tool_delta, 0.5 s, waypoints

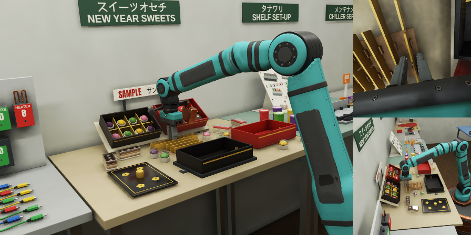R -41 379 1295, 0 100 0, -54 1 84, 20. Camera 1246, -1 22 98, 100 7 0

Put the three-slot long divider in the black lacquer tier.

R500500500499500500480
